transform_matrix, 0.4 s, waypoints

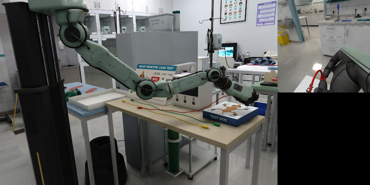R 914 165 98, 40 51 -76, 78 -63 0, 1, tips 24 41 129, 25 68 131, 8 54 75, -14 52 66. Base. Camera 447 -919 436, -10 97 -24, 99 9 -6
matrix: 0.476 0.781 0.405 0.914 0.593 -0.625 0.507 0.165 0.649 -0.002 -0.761 0.098; gripper: 0.001; thumb: 0.024 0.041 0.129; index: 0.025 0.068 0.131; middle: 0.008 0.054 0.075; ring: -0.014 0.052 0.066
base: 0.000 0.000 0.000

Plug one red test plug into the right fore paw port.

matrix: 0.471 0.778 0.416 0.925 0.596 -0.629 0.499 0.184 0.650 0.013 -0.760 0.082; gripper: 0.000; thumb: 0.025 0.051 0.124; index: 0.027 0.058 0.125; middle: 0.008 0.054 0.076; ring: -0.014 0.052 0.067
